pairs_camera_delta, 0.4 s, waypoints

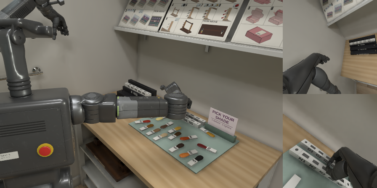R 259 109 1267, 7 89 46, 78 -34 53, 0, tips 16 40 121, 17 54 123, 6 45 63, -10 42 56, -22 42 51. L -426 -310 1057, -2 89 46, -20 45 -87, 96, tips 15 12 123, 21 -106 124, 4 -106 125, -13 -107 122, -28 -104 102. Base. Camera 650, 3 -92 -39

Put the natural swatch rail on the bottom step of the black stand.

R: position x=+0 y=+0 z=+0 grip=+18 thumb thumb_x=-1 thumb_y=-17 thumb_z=+3 index index_x=-2 index_y=+17 index_z=+3 middle middle_x=+0 middle_y=-1 middle_z=+8 ring ring_x=+0 ring_y=-2 ring_z=+7 little little_x=+1 little_y=-2 little_z=+6 | L: position x=+0 y=+0 z=+0 | base forward=+0 left=+0 turn_left=+0.0
